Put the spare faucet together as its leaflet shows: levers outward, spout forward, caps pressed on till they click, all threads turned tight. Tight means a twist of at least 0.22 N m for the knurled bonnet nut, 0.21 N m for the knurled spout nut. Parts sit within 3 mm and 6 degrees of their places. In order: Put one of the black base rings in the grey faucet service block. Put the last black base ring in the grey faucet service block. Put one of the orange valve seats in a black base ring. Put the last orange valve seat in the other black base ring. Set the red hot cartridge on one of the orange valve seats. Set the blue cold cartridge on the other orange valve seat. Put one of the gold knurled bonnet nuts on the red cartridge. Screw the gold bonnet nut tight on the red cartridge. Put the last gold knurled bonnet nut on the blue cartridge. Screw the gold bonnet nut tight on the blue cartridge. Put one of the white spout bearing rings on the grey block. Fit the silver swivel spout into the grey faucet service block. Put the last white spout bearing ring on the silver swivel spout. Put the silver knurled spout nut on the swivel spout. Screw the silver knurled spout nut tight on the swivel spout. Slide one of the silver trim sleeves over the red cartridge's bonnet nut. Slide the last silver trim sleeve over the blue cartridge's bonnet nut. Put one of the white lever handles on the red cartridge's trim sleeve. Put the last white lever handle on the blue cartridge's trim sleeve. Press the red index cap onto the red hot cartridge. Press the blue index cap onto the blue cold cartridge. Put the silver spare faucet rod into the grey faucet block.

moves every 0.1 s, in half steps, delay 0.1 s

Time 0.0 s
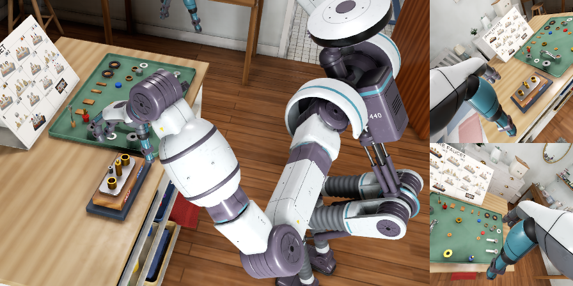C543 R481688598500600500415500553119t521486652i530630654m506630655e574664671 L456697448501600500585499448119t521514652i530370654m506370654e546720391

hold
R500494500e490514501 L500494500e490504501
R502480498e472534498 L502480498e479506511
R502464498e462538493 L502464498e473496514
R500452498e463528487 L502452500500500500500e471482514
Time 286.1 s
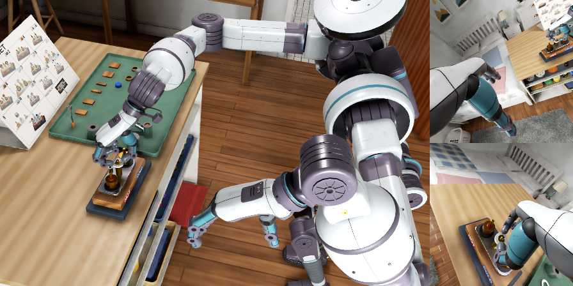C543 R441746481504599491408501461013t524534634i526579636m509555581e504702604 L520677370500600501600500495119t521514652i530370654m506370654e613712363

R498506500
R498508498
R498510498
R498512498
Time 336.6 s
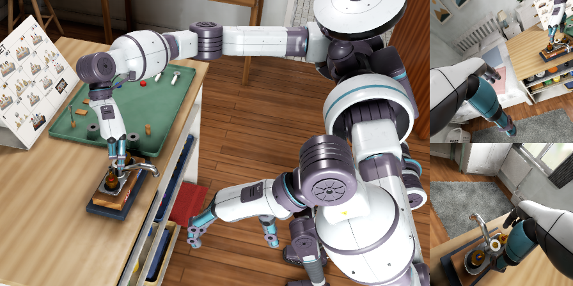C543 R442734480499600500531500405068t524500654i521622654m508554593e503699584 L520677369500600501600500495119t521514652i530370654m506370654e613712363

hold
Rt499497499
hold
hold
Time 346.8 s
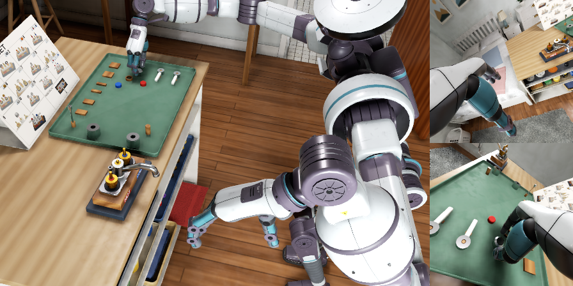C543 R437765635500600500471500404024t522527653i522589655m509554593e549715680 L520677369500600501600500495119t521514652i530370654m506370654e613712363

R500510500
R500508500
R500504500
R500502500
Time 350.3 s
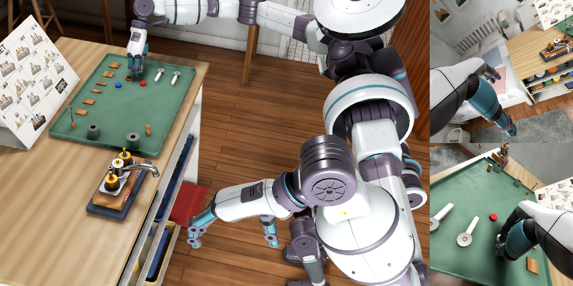C543 R437767635499600501471501404010t522537653i524581655m509555583e549715680 L520677369500600501600500495119t521514652i530370654m506370654e613712363

R500500500
R500490500i501489497m500501497
R500476498
R501458490
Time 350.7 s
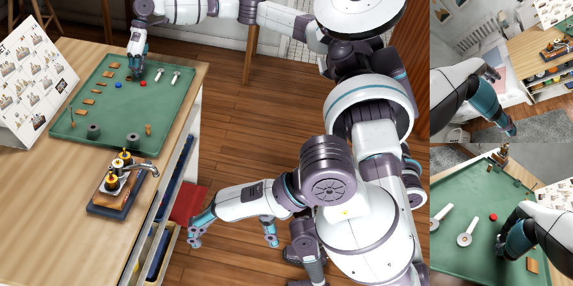C543 R437766635499600501471501404011t522537653i523581655m509555580e549714680 L520677369500600501600500495119t521514652i530370654m506370654e613712363

R502446478500502500500
R501440454500504500500
R503442432500506500500e492474497
R504448412500508500500
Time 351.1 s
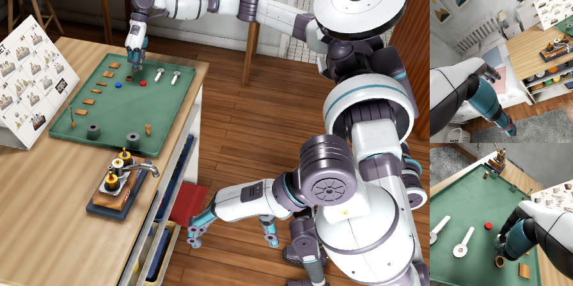C543 R437755628500600501469501405011t522537653i523581654m509556579e548710680 L520677370500600501600500495119t521514652i530370654m506370654e613712363

R504454406500510500500
R503464400498510500500
R503468400498510500500e477486482
R503472398498510500500e471482478
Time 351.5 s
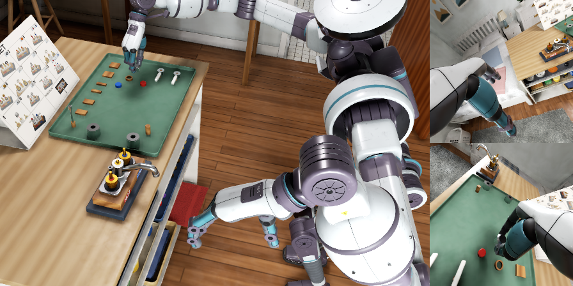C543 R438745607500600501462501408011t522537653i523581654m509556579e544707677 L520677369500600501600500495119t521514652i530370654m506370654e613712363

R505472398500510500500
R505476394498510500500
R505480396498510500500
R503482396498510502500e468486468
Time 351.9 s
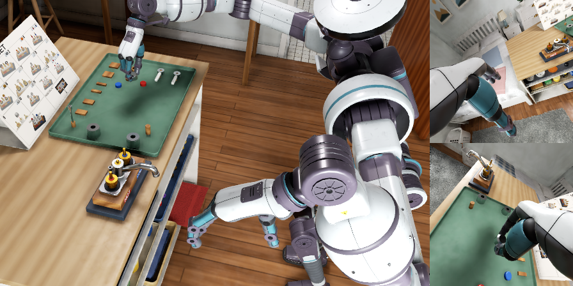C543 R438740585501600501455501411011t522537653i523581654m509556579e537705670 L520677369500600501600500495119t521514652i530370654m506370654e613712363

R503482396500510502500e463480461
R505482394500510500500e463486457
R505486394500510500500e461488453
R503488394498510502500e461486451
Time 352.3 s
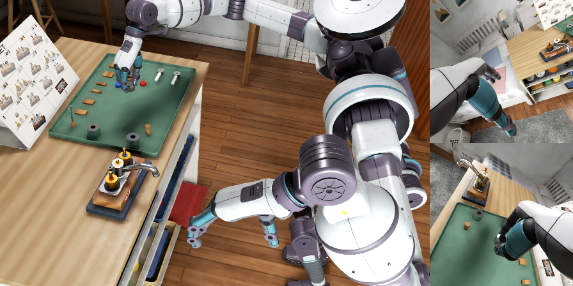C543 R439736562501600501448501415011t522537653i523581654m509556579e528701661 L520677369500600501600500495119t521514652i530370654m506370654e613712363

R503488394498510502500e462486447
R505486394500510502500e460486441
R505490394500510500500e460486437
R505494394500510500500e462486435
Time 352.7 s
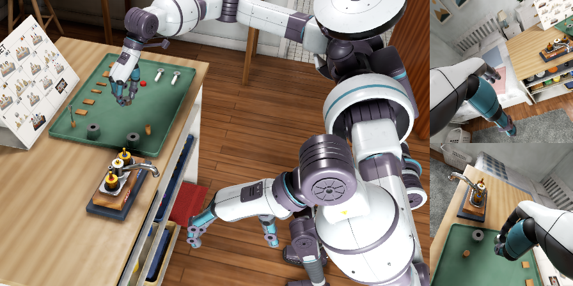C543 R440734539500600501442501419011t522537653i523581654m509556579e520698648 L520677370500600501600500495119t521514652i530370654m506370654e613712363

R503490394498510502500e464482433
R505494394498510502500
R505494396500510502500
R503496394500510502500
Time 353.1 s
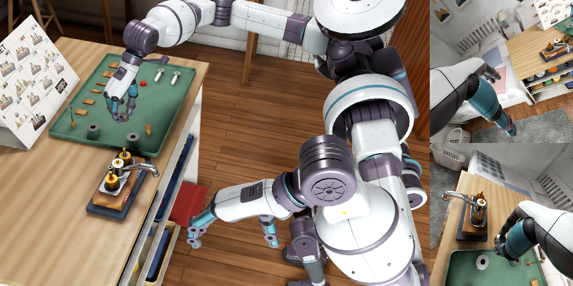C543 R441732516501600500436501423011t522537653i523581654m509556579e512695632 L520677369500600501600500495119t521514652i530370654m506370654e613712363

R503496394500510502500e470484414
R505500396500510502500e474484414
R505500400500510502500e480488418
R504506412498508502500e483494425
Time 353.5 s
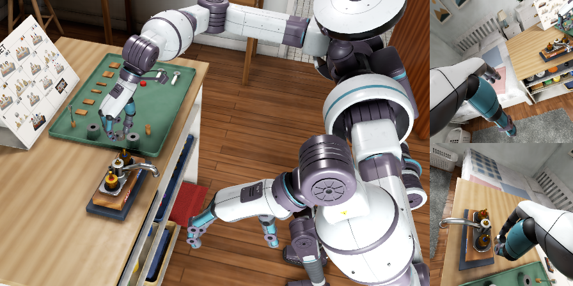C543 R441732494501600500430501429011t522537653i523581654m509556579e506692613 L520677369500600501600500495119t521514652i530370654m506370654e613712363

R503508430498506502500e488496439
R501516456500504502500
R501522480
R500516494
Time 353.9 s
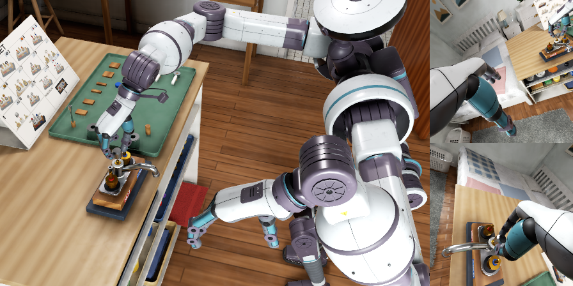C543 R442735480500600500427500432011t522537653i523581654m509556579e504693604 L520677369500600501600500495119t521514652i530370654m506370654e613712363

hold
hold
hold
R500500500
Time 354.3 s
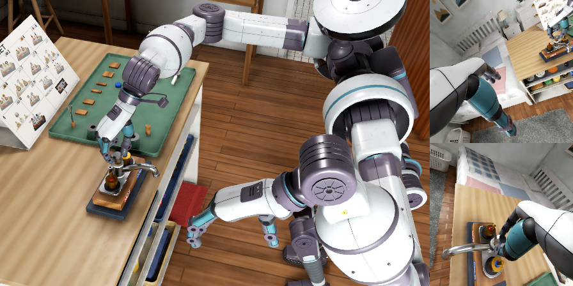C543 R442736480500600500427500432011t522537653i523581654m509556579e504693604 L520677369500600501600500495119t521514652i530370654m506370654e613712363

R498502502
hold
R498502502
R500502500
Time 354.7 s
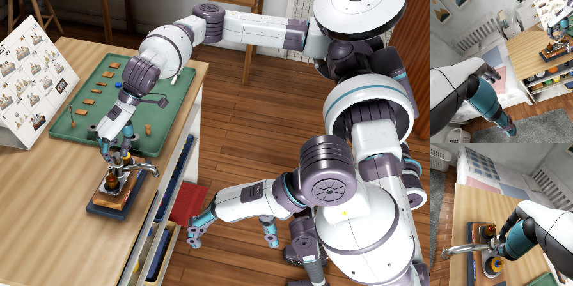C543 R442736480500600500427500431011t522537653i523581654m509556579e504693604 L520677369500600501600500495119t521514652i530370654m506370654e613712363

R500504500
hold
R500502500
R500502500
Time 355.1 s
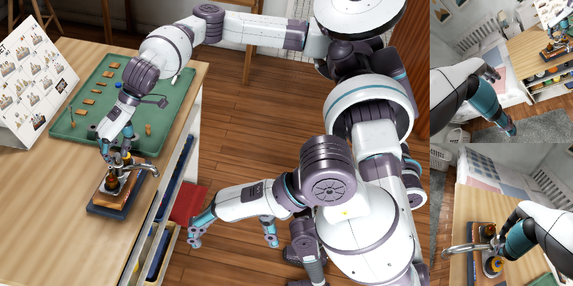C543 R441737480500600500427500431011t522537653i523581654m509556579e504694604 L520677369500600501600500495119t521514652i530370654m506370654e613712363

R500504500
R500504500
hold
R500504500
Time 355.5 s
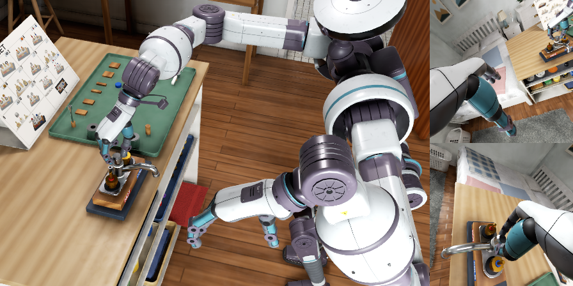C543 R441738480500600500427500431011t522537653i523581654m509556579e504694604 L520677369500600501600500495119t521514652i530370654m506370654e613712363

R500506500
R500510500
R500508500
R500500500
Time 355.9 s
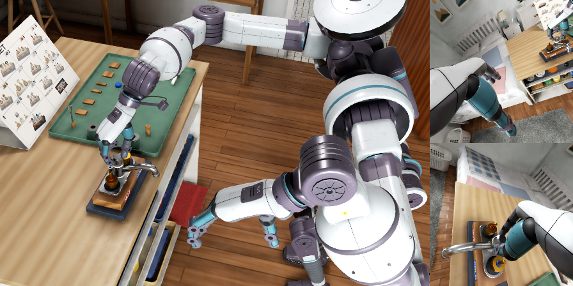C543 R442739480500600500427500431011t522537653i523581654m509556579e504695604 L520677369500600501600500495119t521514652i530370654m506370654e613712363

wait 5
Ri501490498m500500501
Rt500500499i500500499m500500502
Rt500495500i501505500m500500503
Rt495496500i505504500m500500504
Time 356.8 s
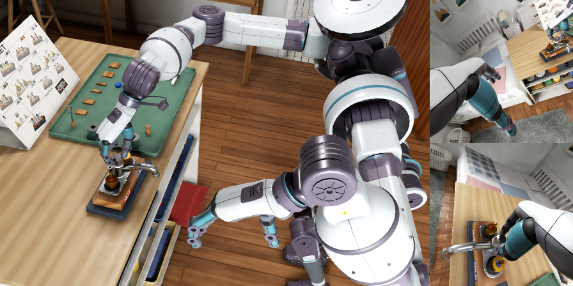C543 R442739480500600500427500431012t522536652i523582654m509556581e504695604 L520677369500600501600500495119t521514652i530370654m506370654e613712363

Rt488500500i512500500
Rt483506500i516494500m500500503
Rt484509500i515491500
Rt492510500i507491500m500500502
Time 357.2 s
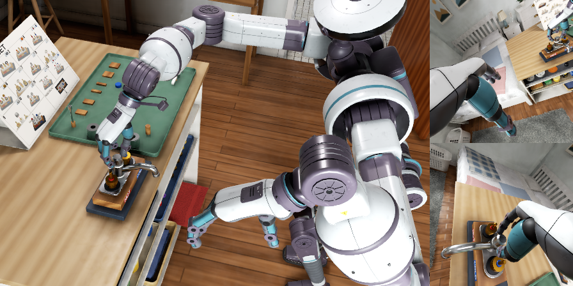C543 R442739480500600500427500431012t508536653i537581654m509556585e504695604 L520677369500600501600500495119t521514652i530370654m506370654e613712363

Rt502511500i499490499
Rt509512499i494488497
Rt511508500i494491498m500500501
Ri495493498
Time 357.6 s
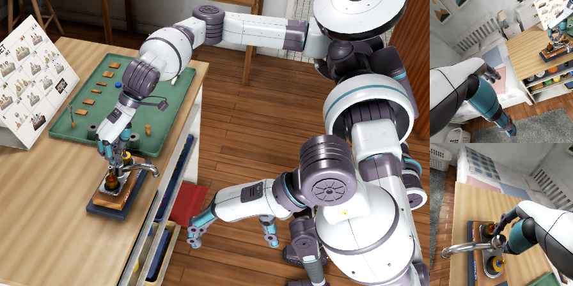C543 R442739480500600500427500432000t505545653i540572654m509556586e504695604 L520677369500600501600500495119t521514652i530370654m506370654e613712363

Rt510506499i494493497m500500501
Rt511506499i494494497
Rt513506498i493494497m500500501
Rt514507498i493493497
